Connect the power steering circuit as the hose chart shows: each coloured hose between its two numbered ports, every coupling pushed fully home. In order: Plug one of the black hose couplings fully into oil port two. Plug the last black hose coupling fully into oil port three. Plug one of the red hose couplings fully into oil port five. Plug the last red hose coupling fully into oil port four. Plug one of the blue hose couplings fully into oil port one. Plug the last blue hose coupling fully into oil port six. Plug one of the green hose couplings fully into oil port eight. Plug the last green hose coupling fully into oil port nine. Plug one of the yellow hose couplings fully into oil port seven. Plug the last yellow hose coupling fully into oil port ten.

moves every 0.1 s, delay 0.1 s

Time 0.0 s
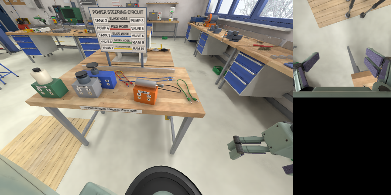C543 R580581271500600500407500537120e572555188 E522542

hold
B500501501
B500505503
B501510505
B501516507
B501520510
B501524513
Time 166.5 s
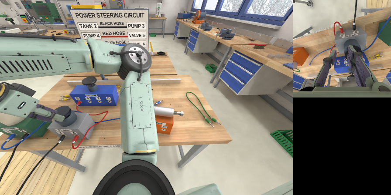C544 R418570302507595530404499527033e488534325 E484544

R543507528497508500500e558500495
R545510528498508501500e557509496
R544513527497509501500e556511493
R544514528497509501500e557507486
R544513527497509501500e554510484
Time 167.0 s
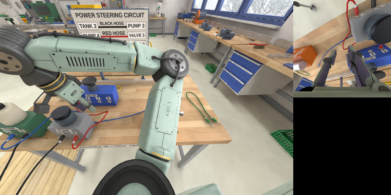C544 R442575316510597523409499542033e518538324 E484544

R544512527498508502500e552507478
R544513528498508501500e548509477
R545513527497509501500e544507474
R543513526497509501500e539504472
R543513527498508502500e534510475
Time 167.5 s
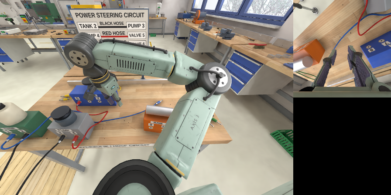C544 R466582331510598517417499555033e545542312 E484544

R544513528498508502500e531515478
R544513528497508501500e527505474
R544513528497509501500e522502475
R544513527498509501500e519508480
R543513527498508501500e517514486
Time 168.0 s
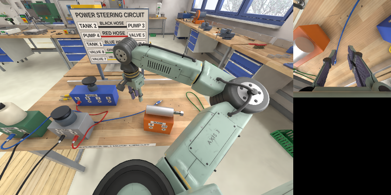C544 R489589346508599510427499568033e561546299 E484544

R542515527498508501500e514515489
R541518526498508502500e512516491
R539522524498508502500e510517493
R534524522499507501500e508517495
R521522514500504500500e505513497
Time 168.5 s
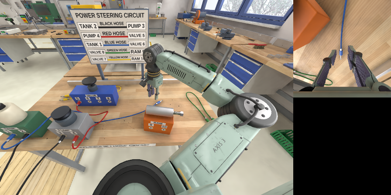C544 R512599360506600504438500578033e569555293 E484544

R510518507
R503511502
R500505501
hold
hold
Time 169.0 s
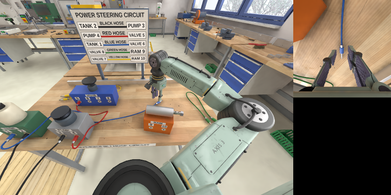C544 R516606363506600504439500580033e570560292 E484544

hold
R500508500
R500516500
R501520500
R501520500
R500520499
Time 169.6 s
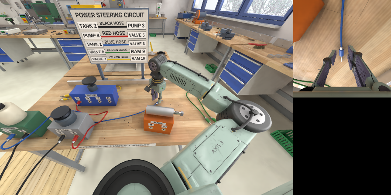C544 R516611363506600504439500579033e571563292 E484544

R500516500500500501467e503506497
R500510500
hold
hold
hold
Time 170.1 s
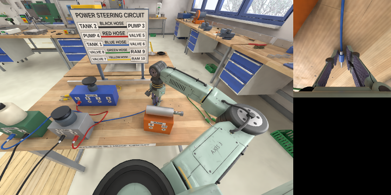C544 R516618363505600504439500580019e572566292 E484544

hold
hold
hold
R500498500
R500488500
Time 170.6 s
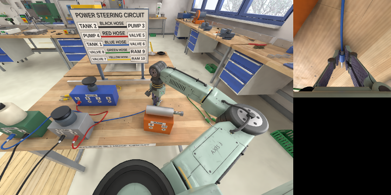C544 R516618363505600504439500580014e572566292 E484544

R498477501501498500500
R490474502501488500500
R481477504500478500500
R474481505499470499500e488491516
R471484506500466499500e486493518
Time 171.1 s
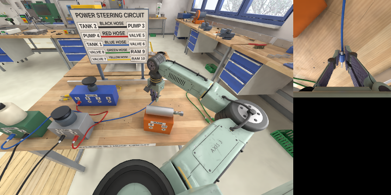C544 R512608364504600506427499568014e570563294 E484544

R469486506500465500500e486496518
R467487505500464501500
R465487502500464500500e485497518
R462488497500464500500e484485514
R459490490500466500500e484483512
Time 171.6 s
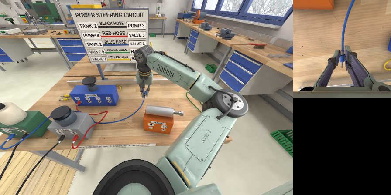C544 R495600366500600507400500509014e561560304 E484544

R457492484501469501500e484491513
R456494479500472501500
R456496476500475500500
R457497476500477500500
R458495476500478500500e478497517
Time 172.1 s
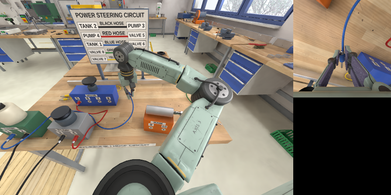C544 R472596357497600507411500454014e552555312 E484544

R466488481500486499500e478489513
R472481487501496498500e478483510
R472478490502504497500e472478510
R469480490503510495500e466472509
R469487491503512494500e462478511
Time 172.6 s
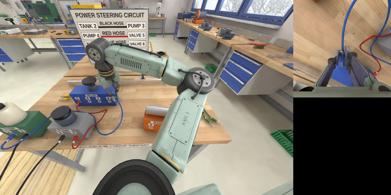C544 R453589348499600508421504439014e539549319 E484544

R468493491503513494500e460485512
R465499491503513494500e456485511
R462502490504514493500e449482508
R459502492503515492500e442484507
R457502495503516492500e438489505
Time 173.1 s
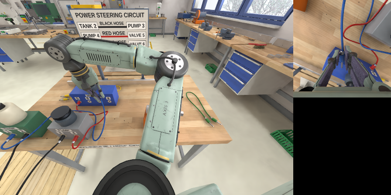C544 R435585343514598512410518460014e516538325 E484544

R460504497502515492500e442494502
R465506497502513493500
R467513498502512494500
R469522498501511494500
R471530498500511494500e457515500
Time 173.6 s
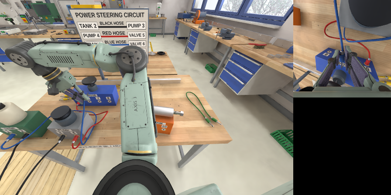C544 R415588341531595509406532486014e485536326 E484544

R474534498501509495500e462512497
R485532499501506497500e477511499
R496529500501504499500
R504523501
R506517501
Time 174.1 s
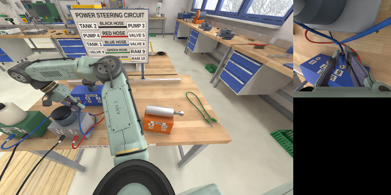C544 R405605340541591504409541499014e469544327 E484544

R504510501
R501505500
R500502500
hold
hold
R500500501
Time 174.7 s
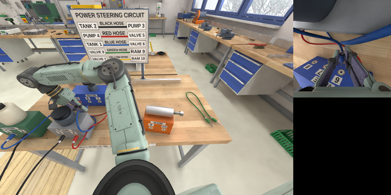C544 R406610340540591504409540500014e471546328 E484544

R501499503502498500500
R501498505503497500500
R500497505503497500500
R500499506
R500500506
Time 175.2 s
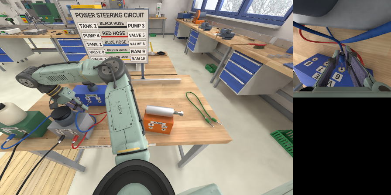C544 R406609342540591508409541497014e471545328 E484544

R500501506
R500500506
R500500506
R500500506
R500501506
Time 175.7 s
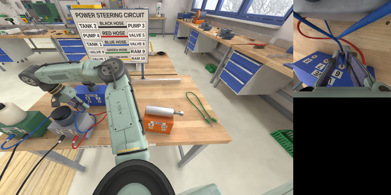C544 R407609345540591508409541497014e471546328 E484544

R500500506
R500500506
R500500507
R500500508
R500500508e499498499
